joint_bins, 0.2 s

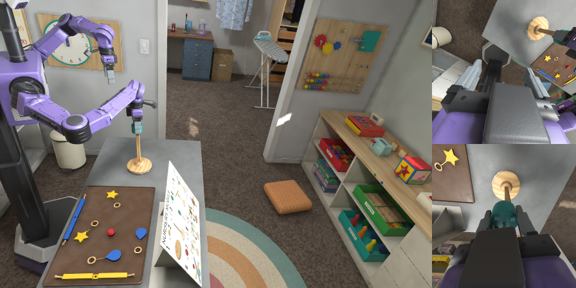R joints 71 61 115 105 -52 -125 -87, 491 -272 265, -1 -1 -100, 14 99 -1, 51. L joints 132 3 77 79 97 110 -144, 415 -53 453, 0 0 -100, 0 -100 0, 94. Torso joints 815. Base. Camera 230 -1433 992, 45 70 -56, 88 -47 12

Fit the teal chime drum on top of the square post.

124 126 127 126 121 134 124 112 128 127 128 127 128 128 128 255 128 128 128 128
